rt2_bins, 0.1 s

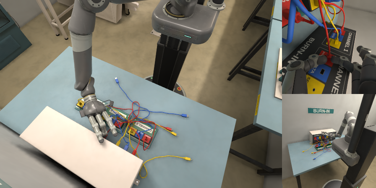R 694 -83 127, 62 73 -29, -1 38 93, 9, tips 0 -18 157, 30 95 176, 0 15 160, -30 94 177. Base. Camera 778 134 839, -44 -20 -87, -43 90 1

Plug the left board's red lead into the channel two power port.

0 128 128 128 128 128 128 230 128 127 129 128 128 128 128 130 128 128 128 128 128 128 128
